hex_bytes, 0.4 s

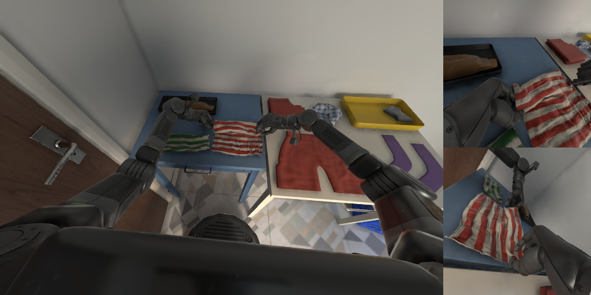R 193 576 466, -24 95 22, -87 -31 39, 6, tips 15 31 124, 15 62 125, 7 44 74, -10 41 65, -22 40 58. L -42 578 493, 63 67 -39, -24 -31 -92, 6, tips 15 -32 124, 16 -62 125, 7 -44 74, -10 -41 64, -22 -40 58. Base. Head 5 55. Camera 1373, 0 84 54, 100 0 0

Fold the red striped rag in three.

7D77DC771800800800E798027EA8038078288018008008008008008007FE80080F7A87D071C800800800E687FD81A7F97FB7DE7FD80080080080180C81280280980C800800800800800
